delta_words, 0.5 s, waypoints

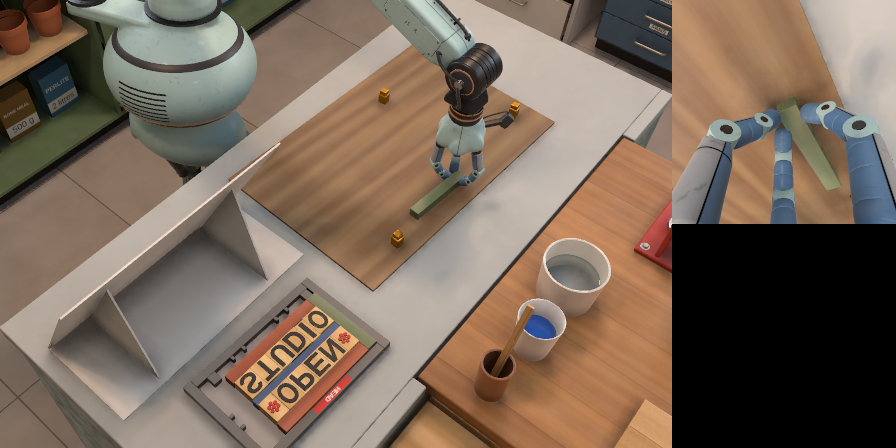R 237 1087 979, -1 100 0, -23 0 -97, 17, tips 0 -12 148, 22 13 148, -11 6 148. Base. Camera 1116, 1 79 62, 100 -1 0

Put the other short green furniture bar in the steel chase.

R right 1 up 97 away 22 ccw 20 close 6t500500495i496494495m503501496 B500500500
